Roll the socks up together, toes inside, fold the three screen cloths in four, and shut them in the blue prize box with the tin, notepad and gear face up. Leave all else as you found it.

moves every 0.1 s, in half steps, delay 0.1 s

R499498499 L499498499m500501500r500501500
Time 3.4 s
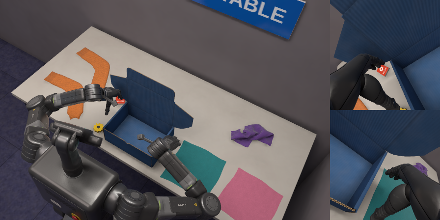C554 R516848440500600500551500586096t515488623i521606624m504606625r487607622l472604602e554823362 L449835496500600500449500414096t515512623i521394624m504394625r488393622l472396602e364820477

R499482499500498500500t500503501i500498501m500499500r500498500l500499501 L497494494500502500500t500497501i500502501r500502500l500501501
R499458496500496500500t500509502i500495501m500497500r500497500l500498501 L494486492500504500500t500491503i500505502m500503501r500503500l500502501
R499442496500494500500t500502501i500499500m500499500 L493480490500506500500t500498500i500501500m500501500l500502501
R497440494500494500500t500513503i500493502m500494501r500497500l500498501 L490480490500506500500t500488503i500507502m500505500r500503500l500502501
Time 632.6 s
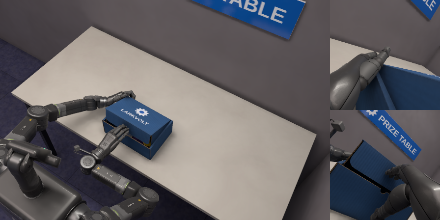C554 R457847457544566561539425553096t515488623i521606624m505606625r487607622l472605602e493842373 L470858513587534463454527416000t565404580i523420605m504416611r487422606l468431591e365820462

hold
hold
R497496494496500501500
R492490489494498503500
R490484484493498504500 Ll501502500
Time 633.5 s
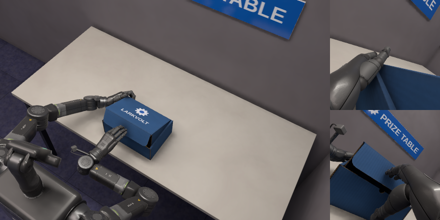C554 R454844453541571558541429558096t515488623i521606624m504607626r487607622l472605602e493841374 L470858513587534464454527416000t565404580i523420605m504416611r487422606l469432591e365820462

R490470482487498510500 Li501500500l500501500
R490466482487498510500
R490462482486498508500m500500499
R493460484486498508500m500499499
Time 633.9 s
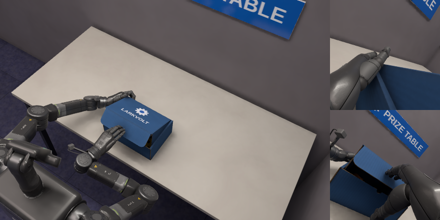C554 R451838450535578552544437564096t515488623i521606624m504608626r487607622l472605602e491840376 L470858513587534464454527416000t565404580i523420605m504416611r487422606l469432591e365820462

R494460489486498508500
R499460496486500511500e492482525 Ll499500500
R501460501486500511500e489480528
R503460506484500510500e473498521
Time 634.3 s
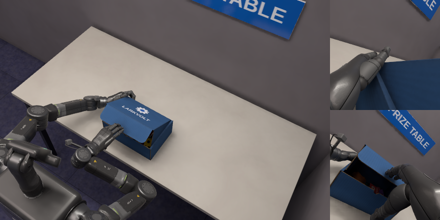C554 R450831448529585544548447570096t515488623i521606624m504607625r487607622l472605602e489837381 L469858513587534464454527415000t565404579i523420605m504416611r487422606l468432591e364820462

R506458508484500510500e438530511 Lt499500500l500499500
R510458513484500510500e409546509
R513460516484500510500e397540513
R516460521484500510500e400518521 Lt500501501
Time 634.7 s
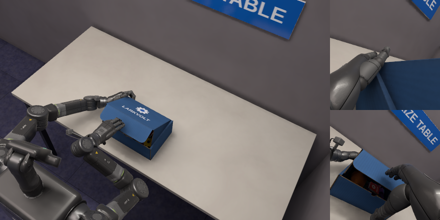C554 R451823450522592533551460576096t515488623i521606624m504607625r487607622l472605602e473843384 L469858513587534464454527415000t563404579i523420605m504416611r487422606l468432591e364820462

R516464521487502510500e411500527 Lt501501501
R513476513492502506500e445496518
R506490503
hold
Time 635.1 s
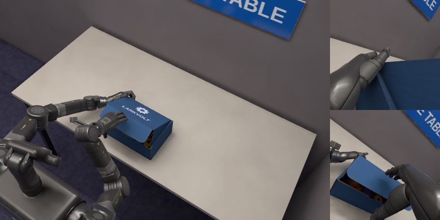C554 R454818454517595525554470579096t515488623i521606624m504607625r487607622l472605602e461843388 L469858513587534463454527415000t564404580i523420605m504416611r487422606l468432591e364820462

hold
hold
hold
R499496496
R500496494
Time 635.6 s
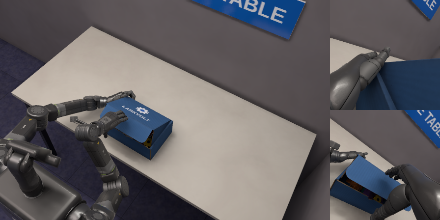C554 R453818454517595525554469579096t515488623i521606624m504607625r487607622l472605602e461843388 L469858513587534464454527415000t564404580i523420605m504416611r487422606l468432591e364820462

hold
hold
hold
R506496511499498501500t500502500i500499500m500499500r501497500l500498501e510490507
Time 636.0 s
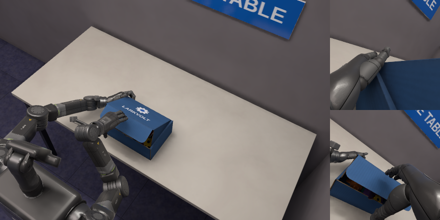C554 R453817454517595525554469579096t515488623i521606624m504607625r487607622l472605602e461843388 L469858513587534464454527415000t564404580i523420605m504416611r487422606l468432591e364820462

R511492525t500507502i500496501m500497500r501494500l500496502e525478514 Lt501501501
R514490531499498501500t500504501i500496501m500495500r500496500l500497502e534472517
R514490528499498501500t500507502i500501500m500498501r500495500l500497502e537472514
R511490525499496501500t500511502i500501500m500498501e535472513
